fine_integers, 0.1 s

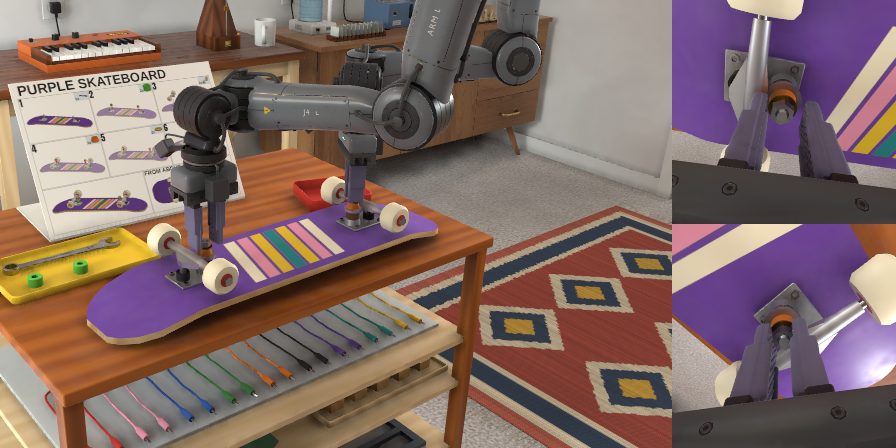R 261 -25 847, 0 0 -100, 53 -85 0, 16. L 417 264 847, 0 0 -100, -48 -88 0, 29. Base. Camera -157 1337 1411, 29 -87 -40, -94 -33 4
26086,-2480,84712,30189,8610,28,1619,41710,26357,84670,-30434,7738,24,2918,0,0,0

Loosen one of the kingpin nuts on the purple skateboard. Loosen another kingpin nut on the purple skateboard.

26086,-2489,84607,30215,8523,24,2918,41792,26408,84684,-30392,7853,17,2919,2,0,0
